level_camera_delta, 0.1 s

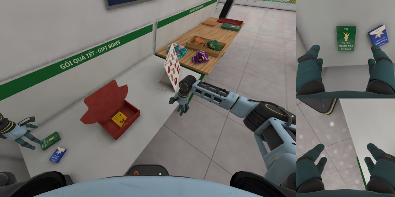R 204 574 373, 0 100 -1, -51 1 86, 95, tips 19 -55 131, 19 56 131, -19 56 131, -19 -56 131. L -667 594 178, 0 100 0, 71 0 -70, 112, tips 19 66 131, 19 -66 131, -19 -66 131, -19 66 131. Base. Head 0 52. Camera 710, 0 79 61, 100 0 0

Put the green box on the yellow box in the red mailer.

R500500500500500500501t500500500i500501500m500501500r500499500 L504526503500500500484t500493502i500509502m500509502r500491502 B500500500 E499500
